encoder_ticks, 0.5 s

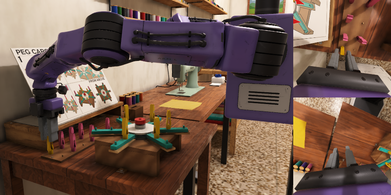R joints 136 72 59 129 -35 -113 64, 380 -261 216, 0 0 -100, -45 89 0, 24. L joints 98 26 64 58 82 89 -93, 641 226 66, 0 0 -100, -100 7 0, 24. Torso joints 676. Base. Camera 69 793 346, 38 -90 -21, -92 -39 -1
3594,2868,2723,3519,1654,766,2774,24,3158,2349,2775,2710,2983,3062,995,24,676,0,0,2048

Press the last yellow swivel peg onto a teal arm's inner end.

3593,2868,2723,3518,1654,767,2774,24,3151,2352,2775,2717,2978,3044,1009,0,676,0,0,2048
